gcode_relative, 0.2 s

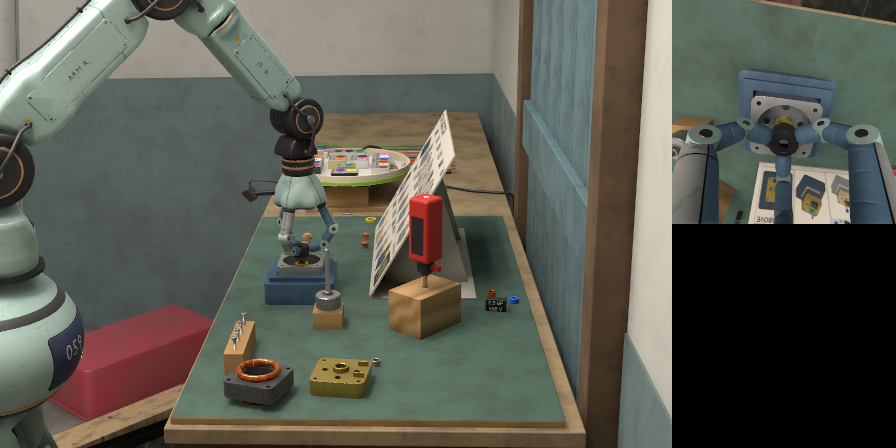R 428 296 91, 0 0 -100, 39 92 0, 26, tips 0 -22 131, 19 11 132, -17 9 132. Base. Camera 616 -1483 693, -7 95 -29, 100 6 -2

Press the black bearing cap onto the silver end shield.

G91 G1 X0.2 Y-0.9 Z-3.2 A0.0 B0.0 C0.0 S11.7
